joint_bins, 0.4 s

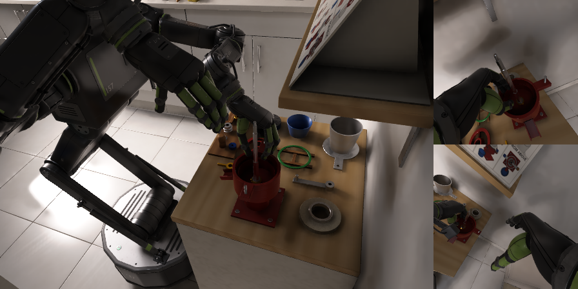R joints 116 54 -75 105 -95 97 -130, 467 -241 393, 0 0 -100, 100 0 0, 96, tips 15 -12 123, 21 106 124, 4 106 125, -13 107 122, -28 104 102. L joints 77 10 -75 94 38 -82 85, 538 -92 174, 10 -29 -95, -100 -2 -9, 24, tips 15 -27 124, 24 -67 126, 6 -67 125, -10 -40 66, -21 -40 59. Torso joints 342. Base. Camera 687 -588 686, -34 66 -68, 92 37 -10

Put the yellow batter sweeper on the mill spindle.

128 129 128 128 128 128 128 255 128 128 128 128 128 128 128 128 128 128 128 128 128 128 128 126 143 134 141 143 139 108 65 128 128 128 128 128 128 128 128 128 128 128 128 128 128 128 128 128 128 128
